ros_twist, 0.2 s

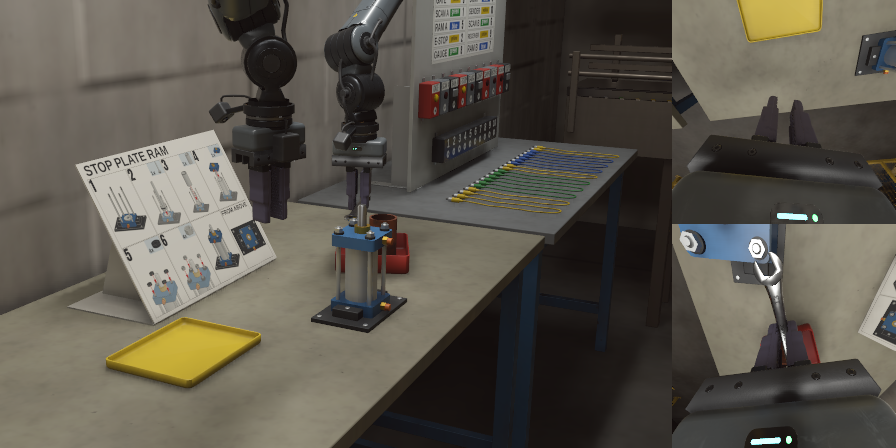R 365 -119 167, 0 0 -100, 97 26 0, 13. L 303 309 255, 0 0 -100, -32 -95 0, 20. Base. Camera -311 1336 564, 43 -86 -26, -89 -45 1

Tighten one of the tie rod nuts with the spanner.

right_twist: {linear: {x: -0.007, y: 0.013, z: 0.000}, angular: {x: 0.00, y: 0.00, z: 0.00}}
right_gripper: {position: 0.007}
left_twist: {linear: {x: 0.000, y: 0.000, z: 0.000}, angular: {x: 0.00, y: 0.00, z: 0.00}}
left_gripper: {position: 0.020}
cmd_vel: {linear: {x: 0.000, y: 0.000}, angular: {z: 0.00}}
